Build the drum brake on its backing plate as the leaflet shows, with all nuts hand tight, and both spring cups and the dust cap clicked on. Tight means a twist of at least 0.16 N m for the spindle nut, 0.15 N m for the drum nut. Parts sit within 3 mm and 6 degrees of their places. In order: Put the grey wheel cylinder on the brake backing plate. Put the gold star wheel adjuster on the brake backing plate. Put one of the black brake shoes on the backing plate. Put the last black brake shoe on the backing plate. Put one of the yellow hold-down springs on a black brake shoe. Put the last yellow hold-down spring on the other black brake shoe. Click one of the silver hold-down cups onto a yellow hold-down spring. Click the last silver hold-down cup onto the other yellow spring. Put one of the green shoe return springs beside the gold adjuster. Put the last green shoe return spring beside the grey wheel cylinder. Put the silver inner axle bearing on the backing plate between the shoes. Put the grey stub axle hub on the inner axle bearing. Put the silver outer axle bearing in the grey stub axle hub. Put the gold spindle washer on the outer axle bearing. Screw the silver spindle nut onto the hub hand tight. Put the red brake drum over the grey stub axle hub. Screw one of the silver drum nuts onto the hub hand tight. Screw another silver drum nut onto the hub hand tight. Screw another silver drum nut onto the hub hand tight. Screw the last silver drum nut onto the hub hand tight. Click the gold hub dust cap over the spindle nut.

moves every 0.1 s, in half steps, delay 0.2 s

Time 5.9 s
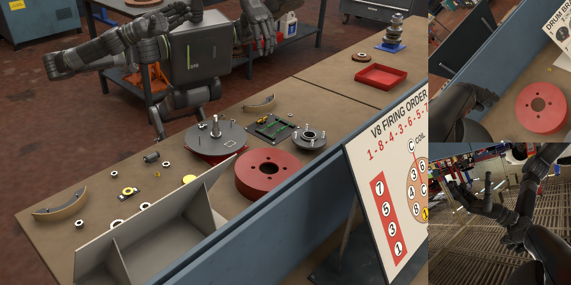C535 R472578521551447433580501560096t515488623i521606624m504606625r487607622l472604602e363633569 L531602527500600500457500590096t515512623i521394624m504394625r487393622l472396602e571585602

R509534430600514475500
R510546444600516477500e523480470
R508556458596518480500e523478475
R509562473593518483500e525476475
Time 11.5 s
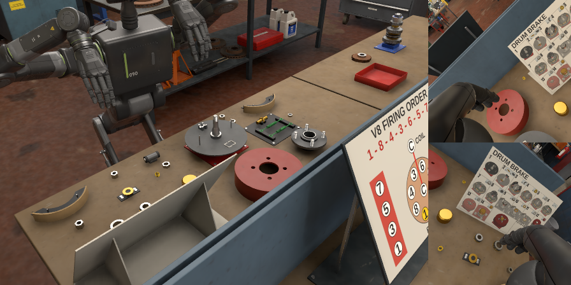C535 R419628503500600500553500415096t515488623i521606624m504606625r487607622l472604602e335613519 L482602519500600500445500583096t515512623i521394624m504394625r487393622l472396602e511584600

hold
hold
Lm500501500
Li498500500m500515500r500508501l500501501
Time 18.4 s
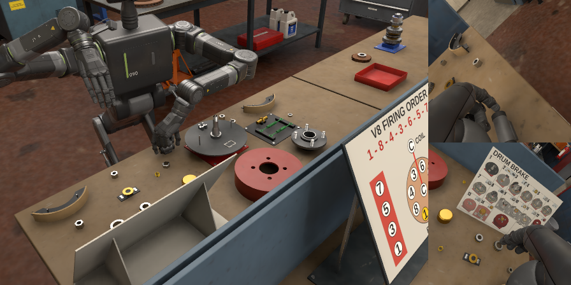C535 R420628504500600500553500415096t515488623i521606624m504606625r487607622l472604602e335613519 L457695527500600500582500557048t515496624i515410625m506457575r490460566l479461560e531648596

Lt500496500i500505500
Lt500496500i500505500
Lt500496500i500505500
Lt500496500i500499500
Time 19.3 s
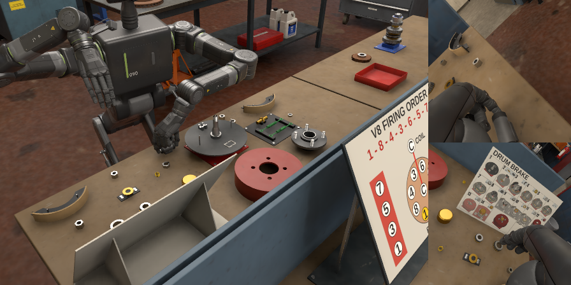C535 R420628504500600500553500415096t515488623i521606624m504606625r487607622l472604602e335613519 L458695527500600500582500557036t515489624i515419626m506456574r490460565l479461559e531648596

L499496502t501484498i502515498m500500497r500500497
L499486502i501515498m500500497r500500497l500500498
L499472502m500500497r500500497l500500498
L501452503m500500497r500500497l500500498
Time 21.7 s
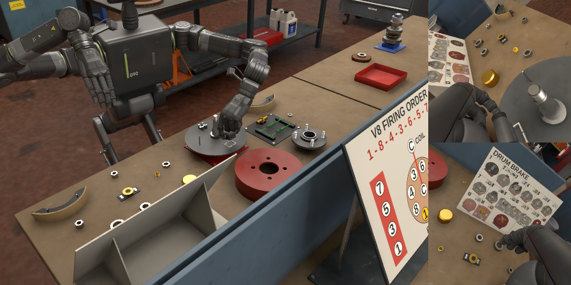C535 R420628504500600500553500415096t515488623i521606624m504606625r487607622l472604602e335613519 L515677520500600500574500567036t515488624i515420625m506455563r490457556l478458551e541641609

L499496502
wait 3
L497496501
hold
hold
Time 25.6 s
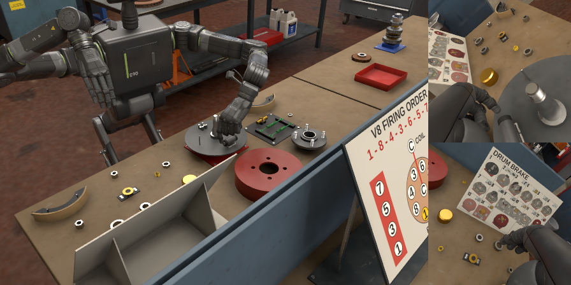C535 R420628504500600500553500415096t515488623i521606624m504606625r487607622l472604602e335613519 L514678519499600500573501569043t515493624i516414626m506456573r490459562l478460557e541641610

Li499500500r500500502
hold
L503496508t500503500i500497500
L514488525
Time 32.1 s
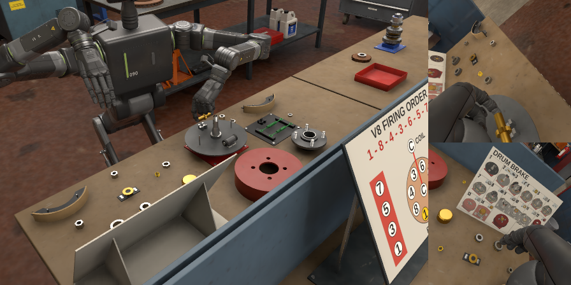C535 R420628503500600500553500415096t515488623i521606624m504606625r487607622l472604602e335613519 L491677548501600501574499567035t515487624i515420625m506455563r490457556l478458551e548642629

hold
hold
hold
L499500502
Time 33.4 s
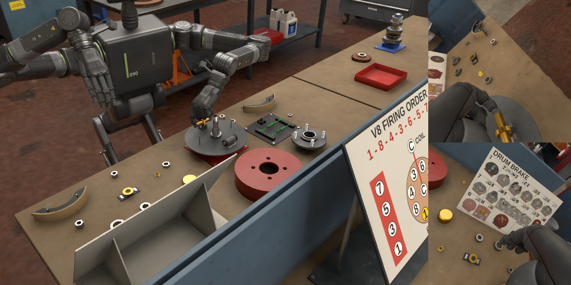C535 R420628504500600500553500415096t515488623i521606624m504606625r487607622l472604602e335613519 L490681546500600498574501567035t515487624i515420625m506455563r490457556l478458551e548644628

L501510503
L499506502
hold
L499502502
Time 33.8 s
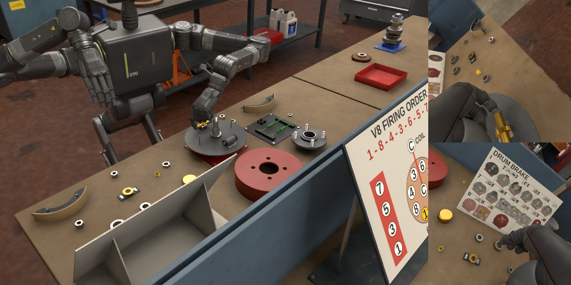C535 R420628504500600500553500415096t515488623i521606624m504606625r487607622l472604602e335613519 L490683546500600498574501567035t515487624i515420625m506455563r490457556l478458551e548645628

L499498502
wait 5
Lt501486499i502514499
Lt501493500i501507500
Lt500501500i499500500
Li499499500
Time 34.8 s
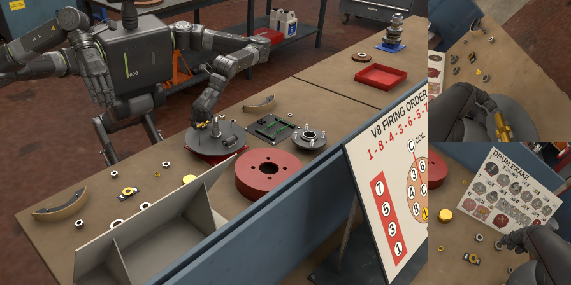C535 R420628504500600500553500415096t515488623i521606624m504606625r487607622l472604602e335613519 L490683546500600498574501567035t514488624i515420626m506455563r490457556l478458551e548645628

Lt500501500i500498500
Lt500502500i500498500
Lt500503500i500497500
L501498503t500504500i500496500m500501505r500501502l500500502
Lt500502500m500501506r500502506l500501504
Lm500500506r500502504l501503504
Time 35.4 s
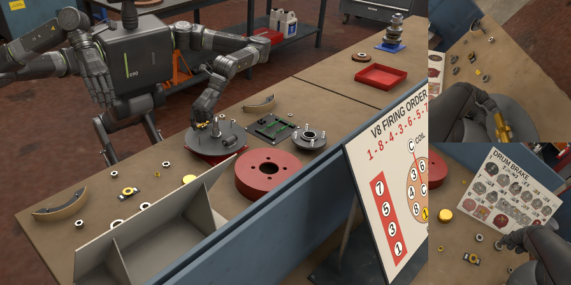C535 R420628504500600500553500415096t515488623i521606624m504606625r487607622l472604602e335613519 L490684546500600498574501567040t514491624i515417626m506455563r490457556l478458551e548645628

Lm500500506r500502506l501502505
L499490502m500501505r500501505l500500503
L499480502m500501504l500499503
L499466502r500500502l500500502
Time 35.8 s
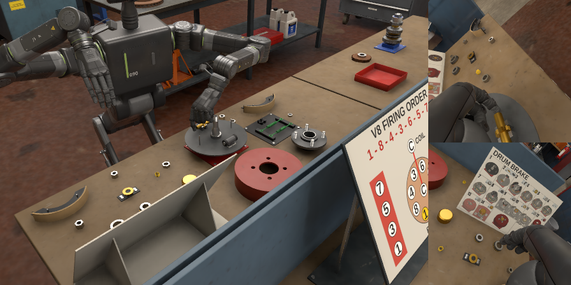C535 R420628504500600500553500415096t515488623i521606624m504606625r487607622l472604602e335613519 L490683546500600498574501567043t514493624i515414626m506456570r490459561l478461556e548645628

L499458502r500500501
L499464502
L499482502l501500501
hold
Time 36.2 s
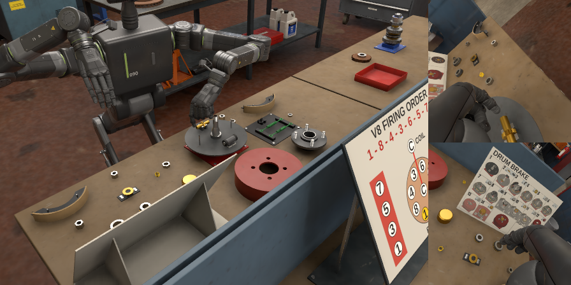C535 R420628504500600500553500415096t515488623i521606624m504606625r487607622l472604602e335613519 L490678546500600498574501567043t514493624i515414626m506457574r490460565l478461559e548643627

hold
hold
Rr500498500
Ri501500500m501500500r500475500l501490505
Ri502500500m502500500r501445484l504460505
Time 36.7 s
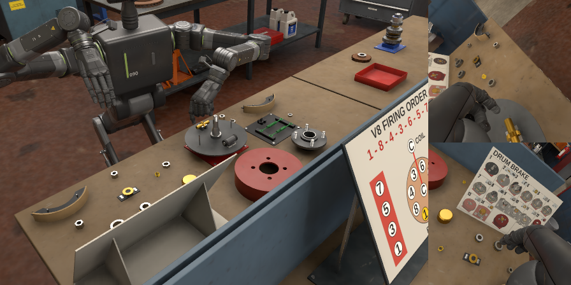C535 R420628504500600500553500415096t515488623i521606624m504606625r487607622l472604602e335613519 L490676546500600498574501567043t514493624i515414626m506457574r490460566l479461560e548642627

Ri502500500r502442459l507438483
Rr502464447l506449456
Rr501488463l503477457
Rr501499485l500499475
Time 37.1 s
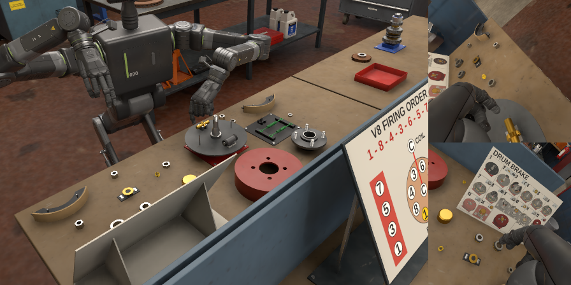C535 R420628504500600500553500415096t515488623i523606624m506606625r489544592l478548597e335613519 L490676546500600498574501567043t514493624i515414626m506457574r490460566l479461560e548642627

Rr501500496l500501494
R498502499t500503501i500494501m500497500l500501496 L501494503
R488516487500498500500t500509501i500488501m500491500r500500499 L507478509500494500500
R478534470500496500500t500512501i501486501m500488500 L516462515500486500500
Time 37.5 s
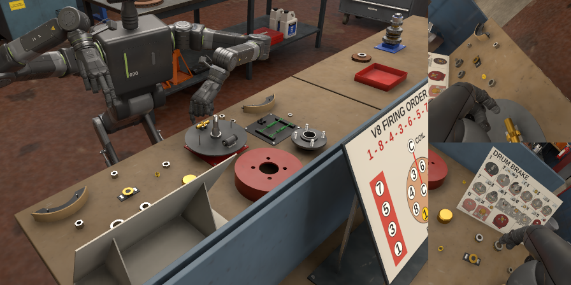C535 R420628504500600500553500415096t515488623i523605624m506606625r490540567l479539562e335613519 L490676546500600498574501567043t514493624i515414626m506457574r490460566l479461560e548642627

R466554450500494500500t500512500i501488500m500488500 L526460526500476500500
R456568437500494500500t500511500i500489500m500488500 L537466532500466500500
R452574431500494500500t500513500i500491500m500488500 L543472539500462500500
R453576429498494499500t500507500i500496500m500495500 L545474539502460501500
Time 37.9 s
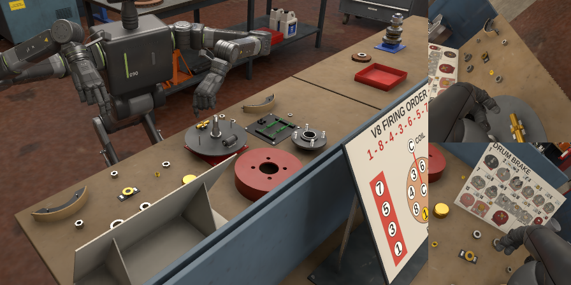C535 R415636496500600501556501417074t515502624i524588626m506592625r490540566l478539559e330618520 L494670549501600498566501575043t514493624i515414626m506457574r490460566l479461560e549639631

R455576428498492499500t500505500i500497500m500495500 L545476539502462501500
R454576428498492499500t500503500i500498500m500498500 L545476539500462500500
R453576429498492499500t500512499i499493499m500494499r500500498l501500498 L545476539500462500500e502480561
R453576429498494499500t500502500i500499500m500499500r499500500l501500500 L545476539500460500500
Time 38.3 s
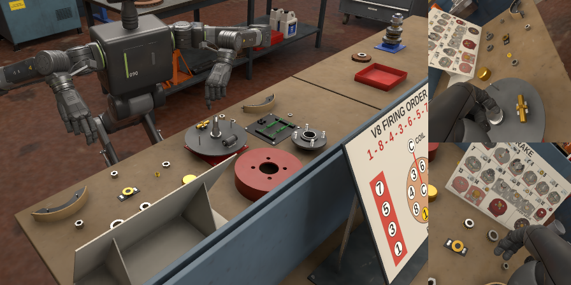C535 R406652481500600501560501420056t515511624i524581626m506583625r490540566l478539559e322627525 L502665557500600499543501590043t514493624i515414626m506457574r490460566l479461560e551636643

R453576429498494499500t500498500i500502500m501500500r500500501l500500501 L545476539502460501500
R453576429498494499500r500500501 L545478539502462501500
R456576433500494500500 L545476537500462500500
R460574439500494500500 L545476537500460500500
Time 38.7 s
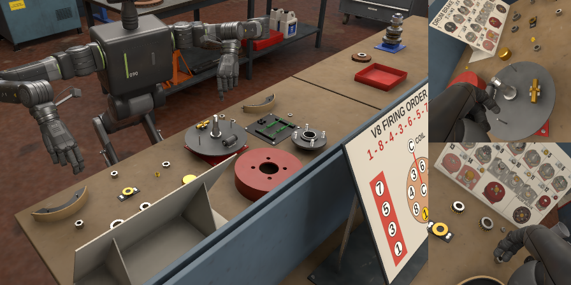C535 R396668467500600500564500423051t515514624i524580625m506581625r490540566l479539560e317632529 L511661564500600499517501599043t514493624i515414626m506457574r490460566l479461560e551633655

R474562457 L545476537500460500500
R484546476498498499500e501500496 L545478539502462501500
R493524491 L546476540500462500500
L545476539500462500500
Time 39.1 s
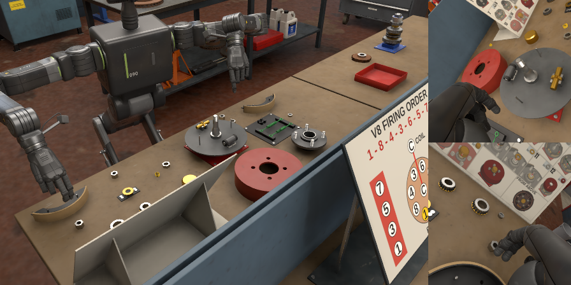C535 R389682456500600501566500425053t515513624i524581625m507581625r490540566l478539560e318635528 L520656571500600499489501599043t514493624i515414626m506457574r490460566l479461560e549632664

R501498503 L545476539500462500500
L545476539502460501500
L545478537502460501500
L543478537501462498500
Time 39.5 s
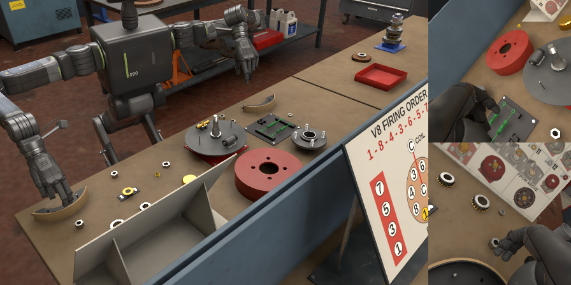C535 R389684455500600500567500425053t515513624i524581625m507581625r490540566l478539560e318634528 L529652579500600499463501593043t514493624i515414626m506457574r490460566l479461560e547631671

L543478537501462498500
L540478535502464501500
L534482529502472501500
L522488520500480500500
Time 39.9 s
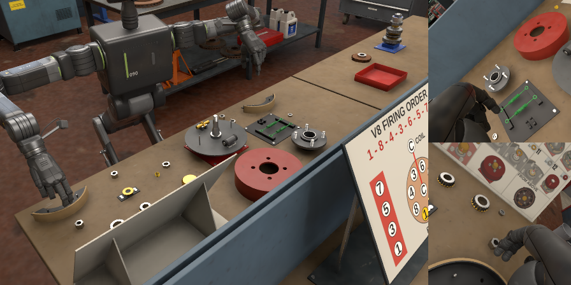C535 R389684455500600500566500425053t515513624i524581625m507581625r490540566l478539560e318634528 L538647587500600499440501580043t514493624i515414626m506457574r490460566l479461560e546630676

L512494509
L505496504
hold
hold
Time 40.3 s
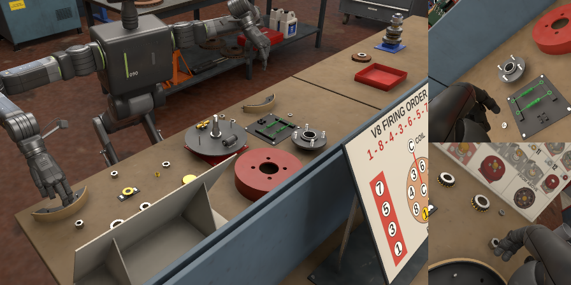C535 R389684455500600500566500425053t515513624i524581625m507581625r490540566l478539560e318634528 L542645590500600499431501572043t514493624i515414626m506457574r490460566l479461560e545630677

hold
hold
hold
R501500498 L500500500
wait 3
R499520502499498502500
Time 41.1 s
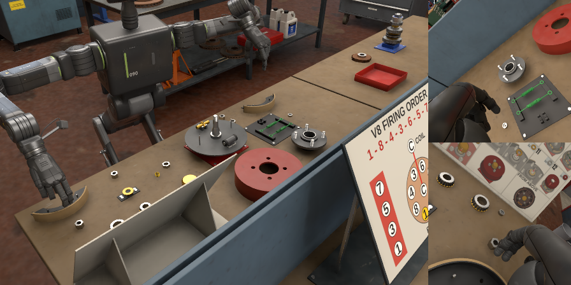C535 R389684454500600500566500425053t515513624i524581625m507581625r490540566l478539560e318634528 L542645590500600499431501572043t514493624i515414626m506457574r490460566l479461560e545630677

R499544502
R499558502
R500552500 L500500500
R500530500
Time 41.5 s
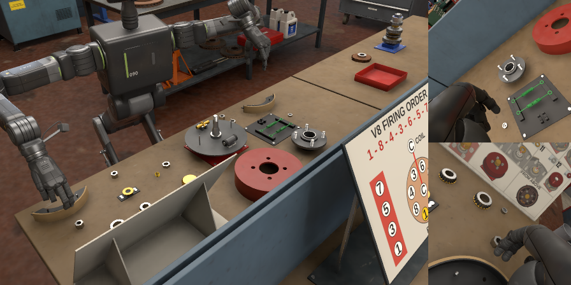C535 R389688455499600500567500426053t515513624i524581625m507581625r490540566l478539560e318635528 L542645590500600499431501572043t514493624i515414626m506457574r490460566l479461560e545630677

hold
R499498502
R499498502
hold
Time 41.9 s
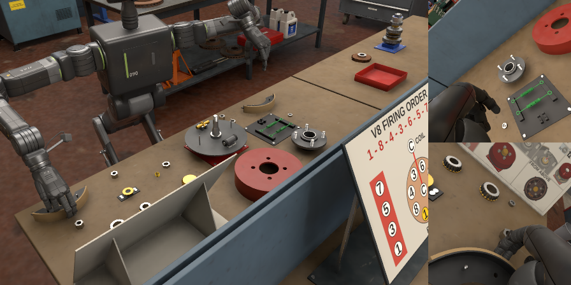C535 R389696454499600500567500426053t515513624i524581625m507581625r490540566l478539560e319636527 L542646590500600500431501572043t514493624i515414626m506457574r490460566l479461560e545630677

Rt500506500i500495500m500495500
hold
Ri500495500m500495500
Rt500504500i500495500m500495500
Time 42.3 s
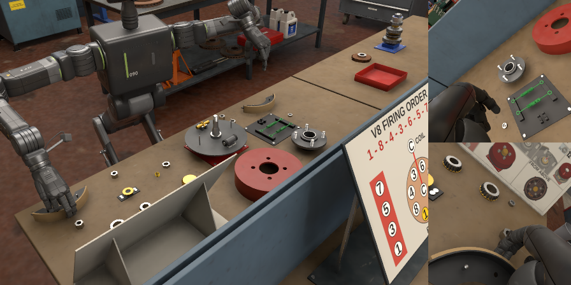C535 R388696454499600500567500426048t515516624i524578625m507579625r490540566l478539560e319636527 L542646590500600500431501572043t514493624i515414626m506457574r490460566l479461560e545630677

Rt500504500i500495500m500495500
Ri500495500m500495500
Rt500504500i500499500m500495500
Rt500501500i500499500m499500500
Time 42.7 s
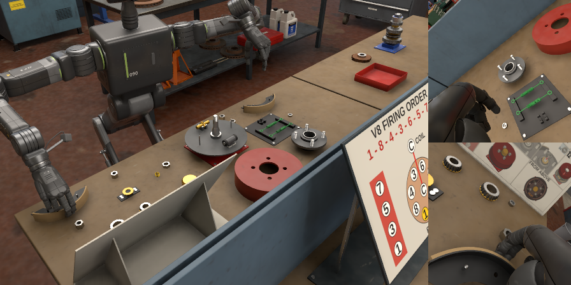C535 R389696454499600500567500426037t515521624i524573625m507573625r490540566l478539560e319636527 L542646590500600500431501572043t514493624i515414626m506457574r490460566l479461560e545630677

Rt501511498i499494499m499496499r500500499l501500499
Rt501522494i499489497m499491496r500500497l501500497
Rt502528491i499486496m500487495
Rr500500497l501500497
Rt502527491i498485496m500486495r500500497l501500497
Rr500500497
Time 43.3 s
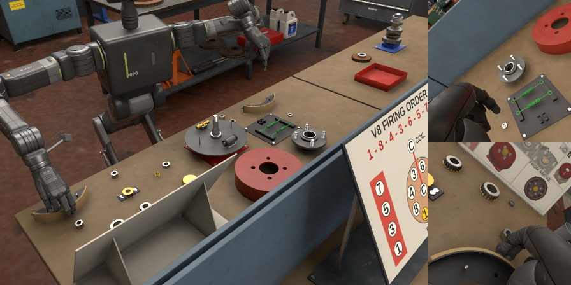C535 R388696454499600500567500426032t515523624i524571625m506571625r490540563l479539557e319636527 L542646590500600500431501572043t514493624i515414626m506457574r490460566l479461560e545630677

Rr500500497l500500498
hold
Rm499486496r500501497l500500498
R500496500
R500484500
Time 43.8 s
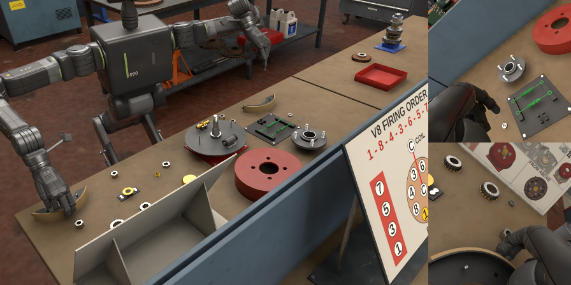C535 R388696454499600500567500426032t515524624i523571625m507571625r490540559l479539554e319636527 L542646590500600500431501572043t514493624i515414626m506457574r490460566l479461560e545630677

R502470501r499501499l500501499
R502444501
R501422503
R502400505m500486495r500501499l500501499
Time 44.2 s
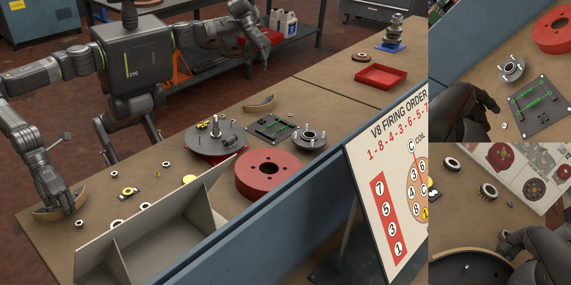C535 R388694454499600500567500426032t515523624i523571625m506570625r490541557l479540552e319636528 L542646590500600500431500572043t514493624i515414626m506457574r490460566l479461560e545630677

R509388510500496500500
R528394522500490500500
R551408535500482500500e516478483
R572430550500476500500e523478479
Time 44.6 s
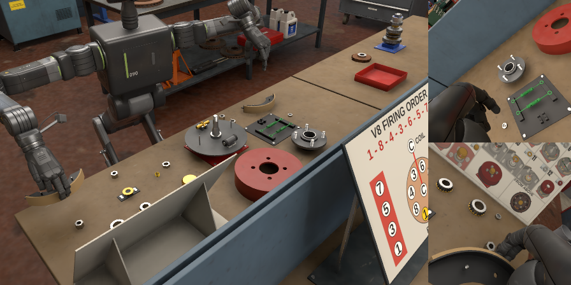C535 R389676455500600499568500426032t515523624i523571625m506570625r490542556l478541551e318634528 L542646590500600500431501572043t514493624i515414626m506457574r490460566l479461560e545630677

R586446560500470500500e526480478
R590460566502468501500e532484474
R590462566500468500500e538480470
R590464566500468500500
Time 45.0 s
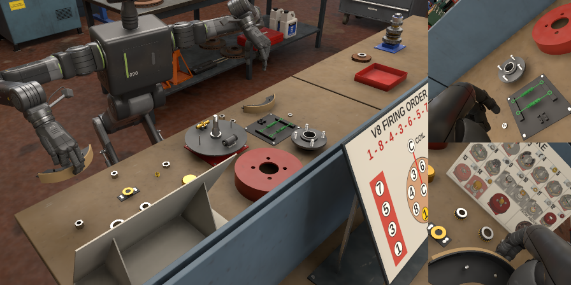C535 R402662464500600499578500438032t515523624i523570625m506570625r490542556l478541551e322630525 L542646590500600500431501572043t514493624i515414626m506457574r490460566l479461560e545630677

R590462566500468500500
R590462566502468501500
R590462566502468501500
R590462566501468498500e560472468
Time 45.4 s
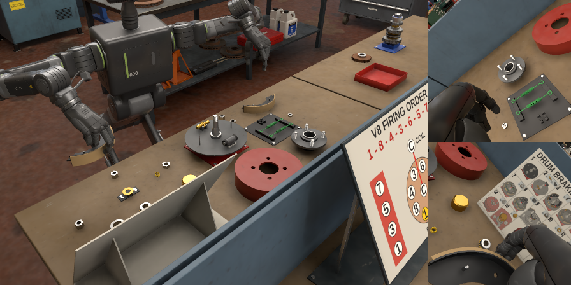C535 R420655477499600499590500456032t515523624i523570625m506570625r490542556l478541551e330626519 L542646590500600500431500572043t514493624i515414626m506457574r490460566l479461560e545630677

R590462566501468498500e565470472
R590464566501468498500e570470476
R590468566500468500500
R590480566500468500500
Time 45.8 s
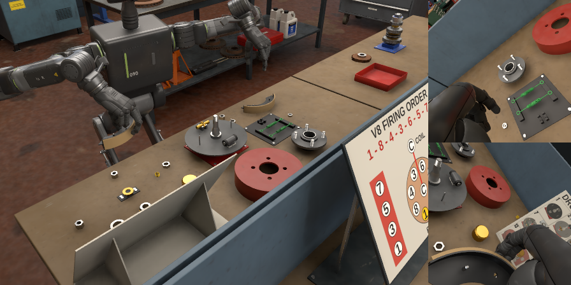C535 R438648490500600500597500477032t515523624i523570625m506570625r490542556l478541551e342621513 L542646590500600500431501572043t514493624i515414626m506457574r490460566l479461560e545630677

R592490567500468500500
R592504567501468498500e587492483
R589514568501468498500e589492488
R589520568501468498500
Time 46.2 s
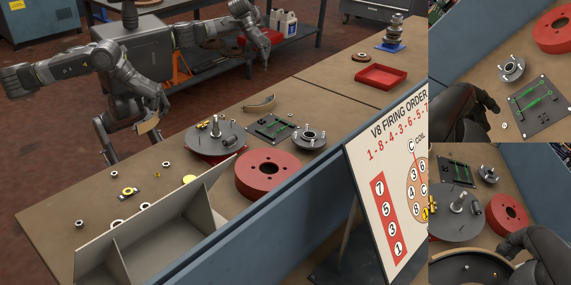C535 R457644503499600499600501500032t515523624i523571625m506570625r490542556l478541551e359617508 L542646590500600500431500572043t514493624i515414626m506457574r490460566l479461560e545630677

R589520568500468500500
R590520566501468498500
R590520566501468498500e603510507
R590520566501468498500e600508514
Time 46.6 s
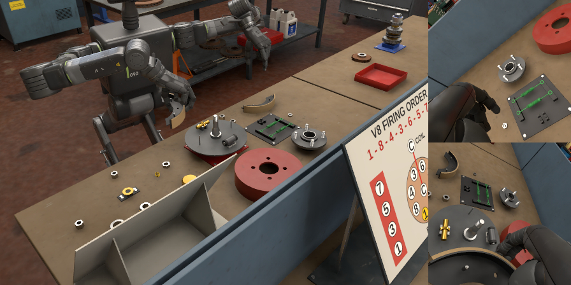C535 R475648516499600500598501522032t515523624i523570625m506570625r490542556l478541551e377617506 L542646590500600500431500572043t514493624i515414626m506457574r490460566l479461560e545630677

R589520568498466499500e608512521
R589522568498466499500e609518529
R588522565501468498500e606518536
R587528563501470498500
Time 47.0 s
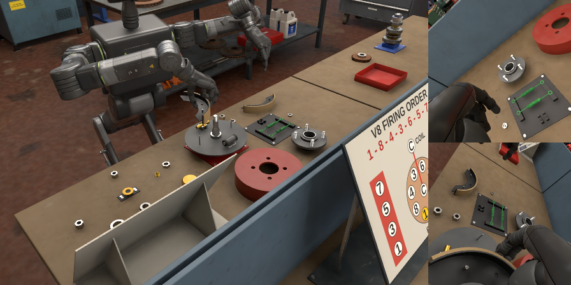C535 R494653530499600500590501544032t515523624i523570625m506570625r490542556l478541551e398619509 L542646590500600500431500572043t514493624i515414626m506457574r490460566l479461560e545630677

R580540560501472498500
R559564545499478497500
R538578530499486497500
R516576513498492499500e519540512
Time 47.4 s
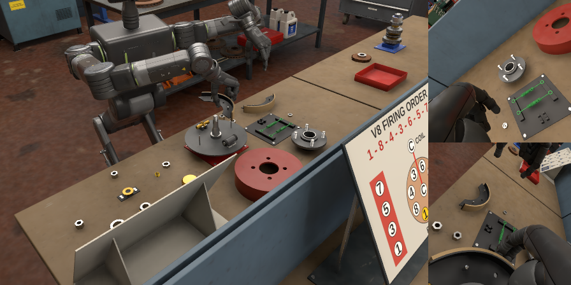C535 R512659542499600500578500562032t515523624i523571625m506570625r490542556l478541551e419624517 L543646590500600499431500572043t514493624i515414626m506457574r490460566l479461560e545630677

R502556505e511526504
R496528499e500514500
R496510500e500508500
Re504500501
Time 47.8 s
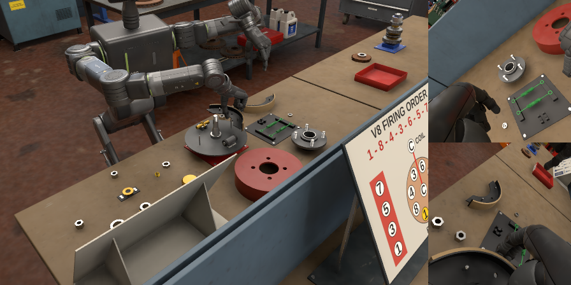C535 R517674546500600499574501568032t515523624i523571625m506570625r490542556l478541551e425632520 L542646590500600500431500572043t514493624i515414626m506457574r490460566l479461560e546630677

hold
hold
hold
hold
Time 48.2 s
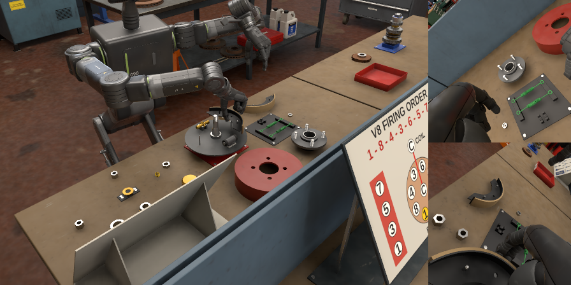C535 R517676546500600499574501567032t515523624i523571625m506570625r490542556l478541551e424633520 L542646590500600499431500572043t514493624i515414626m506457574r490460566l479461560e546630677

R494494500
hold
hold
hold
hold
